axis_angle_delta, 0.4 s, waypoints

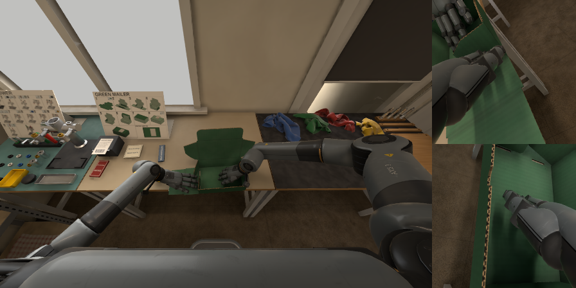R 426 -113 830, -14 -32 -94, 40 85 -35, 28, tips 58 103 74, 33 143 97, 6 153 101, -22 144 97. L 408 199 811, 0 1 -100, -12 99 1, 28, tips 58 -103 74, 33 -142 97, 6 -153 101, -22 -144 97. Base. Head 0 52. Camera 122 0 1547, 62 0 -79, 0 -100 0

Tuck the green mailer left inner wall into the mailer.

right position: -0.1 -0.3 -0.8; rotation: -0.81 0.58 -0.06 3.4; gripper: 2.6; thumb: 0.0 0.0 0.0; index: 0.0 0.0 0.0; middle: 0.0 -0.4 0.5; ring: 0.0 -0.1 0.0
left position: 3.3 -4.6 -0.5; rotation: -0.02 0.05 -1.00 8.6; gripper: 2.8; thumb: 0.0 0.0 0.0; index: 0.0 0.0 0.0; middle: 0.0 0.1 0.1; ring: 0.0 0.0 0.1
base: 0.0 0.0 0.0
head: -0.1 0.0
